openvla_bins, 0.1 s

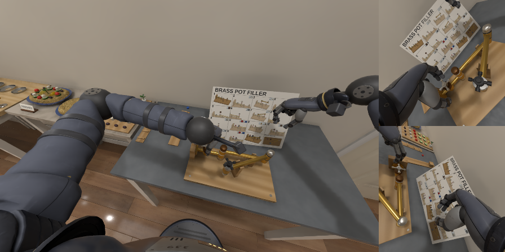R 375 -12 512, 0 68 73, -59 -59 55, 22, tips 15 29 124, 23 66 126, 7 65 125, -10 40 66, -22 39 60. L 91 83 518, 0 68 73, -49 64 -59, 55, tips 15 -11 124, 23 -80 125, 6 -82 125, -10 -40 66, -22 -39 59. Base. Camera 610, 0 -68 -74

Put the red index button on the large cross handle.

128 128 128 128 128 128 58 128 128 128 128 128 128 128 128 128 128 128 128 128 128 128 116 120 141 128 128 128 94 128 126 128 128 131 128 128 131 128 128 128 128 128 128 128 128 128 128
